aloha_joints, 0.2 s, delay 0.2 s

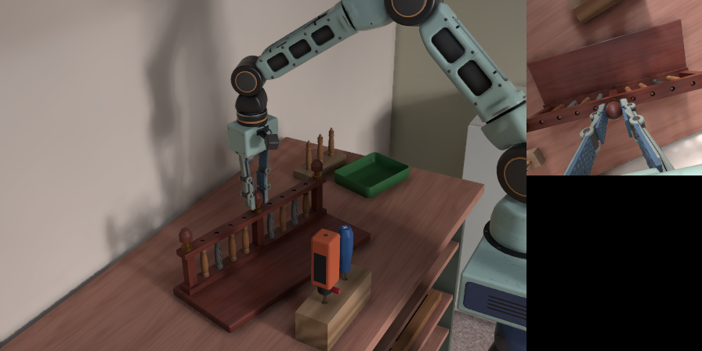R joints 13 42 26 86 -20 57 -148, 588 40 161, 0 0 -100, 24 97 0, 26. Torso joints 429. Base. Camera -139 1143 938, 47 -74 -48, -85 -52 -4
[0.232, 0.726, 0.455, 1.498, -0.356, 0.998, -2.580, 0.19, 0.429, 0.000, 0.000, 0.000]

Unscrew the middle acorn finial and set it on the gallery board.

[0.229, 0.730, 0.452, 1.501, -0.356, 0.990, -2.569, 0.29, 0.428, 0.000, 0.000, 0.000]
